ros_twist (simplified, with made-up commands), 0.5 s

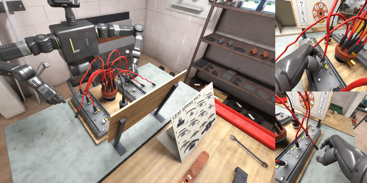R 396 -299 179, -2 38 -92, 100 5 0, 17, tips 15 25 124, 15 69 125, 7 43 73, -10 41 64, -22 40 58. L 413 167 118, -10 -69 -72, -99 17 -3, 2, tips 16 -35 123, 16 -59 124, 7 -45 62, -11 -43 56, -22 -42 51. Base. Camera 1071 -338 764, -52 51 -68, 66 75 5

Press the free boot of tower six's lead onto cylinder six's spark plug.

right_twist: {linear: {x: 0.016, y: -0.080, z: -0.018}, angular: {x: -0.28, y: -0.01, z: -0.09}}
right_gripper: {position: 0.017}
right_thumb: {thumb_x: 0.000, thumb_y: 0.000, thumb_z: 0.000}
right_index: {index_x: 0.000, index_y: 0.000, index_z: 0.000}
right_middle: {middle_x: 0.000, middle_y: 0.000, middle_z: 0.000}
right_ring: {ring_x: 0.000, ring_y: -0.001, ring_z: 0.003}
right_little: {little_x: 0.001, little_y: -0.002, little_z: 0.003}
left_twist: {linear: {x: 0.000, y: 0.000, z: 0.000}, angular: {x: 0.00, y: 0.00, z: 0.00}}
left_gripper: {position: 0.000}
left_thumb: {thumb_x: 0.000, thumb_y: 0.000, thumb_z: 0.000}
left_index: {index_x: 0.000, index_y: 0.000, index_z: 0.000}
left_middle: {middle_x: 0.000, middle_y: 0.000, middle_z: 0.000}
left_ring: {ring_x: 0.000, ring_y: 0.000, ring_z: 0.000}
left_little: {little_x: 0.000, little_y: 0.000, little_z: 0.000}
cmd_vel: {linear: {x: 0.000, y: 0.000}, angular: {z: 0.000}}
